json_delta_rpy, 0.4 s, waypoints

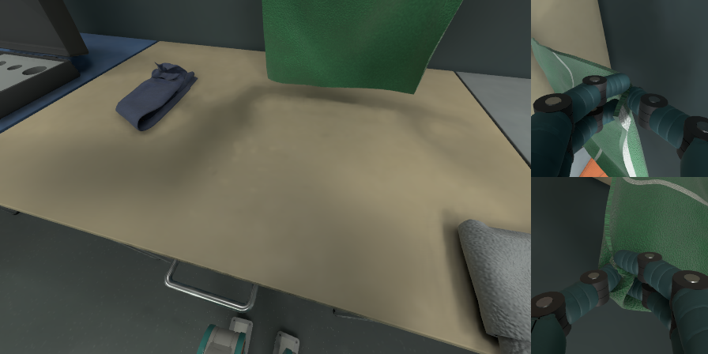R 550 -117 524, 65 16 -74, -43 88 -19, 0, tips 0 -6 146, 12 4 147, -12 8 148. L 552 135 536, 65 -15 -75, 72 -19 66, 0, tips 0 12 146, 12 0 147, -12 -2 146. Base. Head 15 54. Camera 179 19 373, 57 15 -81, 26 -97 0

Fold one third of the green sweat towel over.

{"right": {"position": {"x": -45.7, "y": 0.2, "z": -58.0}, "rotation": {"roll": 0.0, "pitch": 7.2, "yaw": 1.8}, "thumb": {"thumb_x": 0.0, "thumb_y": 23.2, "thumb_z": -13.3}, "index": {"index_x": 0.0, "index_y": -17.0, "index_z": -9.3}, "middle": {"middle_x": 0.0, "middle_y": -20.2, "middle_z": -9.9}}, "left": {"position": {"x": -44.9, "y": -0.3, "z": -49.3}, "rotation": {"roll": -0.6, "pitch": 7.1, "yaw": -1.8}, "thumb": {"thumb_x": 0.0, "thumb_y": -11.1, "thumb_z": -4.9}, "index": {"index_x": 0.0, "index_y": 8.5, "index_z": -3.8}, "middle": {"middle_x": 0.0, "middle_y": 6.5, "middle_z": -2.8}}, "head": {"pan": 0.0, "tilt": -0.1}}
